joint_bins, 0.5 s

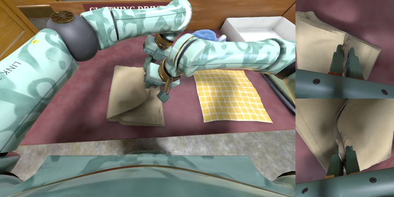R joints 97 32 -86 129 93 -83 122, 434 -6 66, 20 43 -88, -4 90 43, 7. L joints 107 -10 -96 57 140 -142 -57, 557 2 63, -2 45 -90, 4 -89 -45, 7. Torso joints 193. Base. Head 0 62. Camera 199 0 405, 47 0 -88, 0 -100 0

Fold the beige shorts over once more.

105 152 132 134 109 150 103 13 115 99 123 84 115 124 116 12 128 128 128 128 128 128
